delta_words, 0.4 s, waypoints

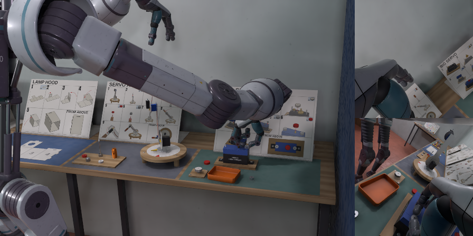R 249 623 1512, 0 100 0, -98 0 22, 3, tips 25 41 133, 27 73 135, 9 56 79. L -74 191 1643, 0 100 0, -52 0 -85, 119, tips 21 14 152, 30 -130 154, 6 -130 154. Base. Camera 704, -1 31 95, 100 5 0

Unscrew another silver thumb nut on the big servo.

R right 1 up 2 away 1 cw 7 open 1t500499500i500500500m500500500 L right 1 down 1 B500500500
